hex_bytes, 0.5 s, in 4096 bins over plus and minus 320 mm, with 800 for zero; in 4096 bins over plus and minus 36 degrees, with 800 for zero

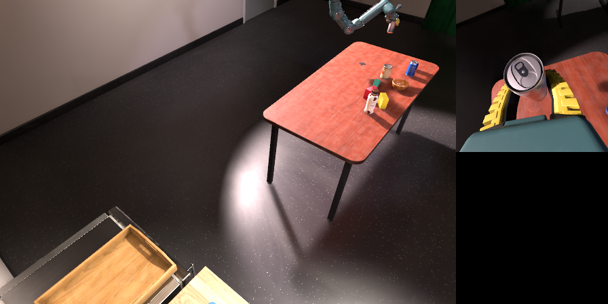R 1313 1121 2655, 54 64 55, 71 0 -70, 48. Base. Camera 1437, -1 69 72, 100 2 0

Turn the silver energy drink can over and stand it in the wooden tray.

80080080080080080094A61F6966A5
